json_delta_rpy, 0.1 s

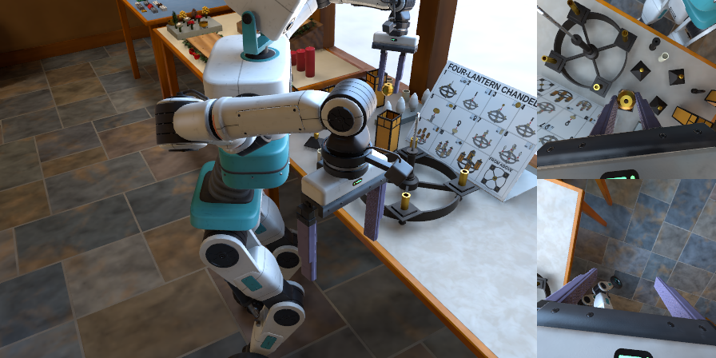R 234 -619 1145, 0 0 -100, -77 -64 0, 128. L 448 223 1025, -9 -18 -98, -92 39 1, 39. Base. Camera 171 -1184 1701, -7 81 -59, 100 5 -5

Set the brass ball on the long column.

{"left": {"position": {"x": 7.0, "y": -25.3, "z": 9.0}, "rotation": {"roll": 0.1, "pitch": -0.1, "yaw": 3.5}, "grip": 0.00}}
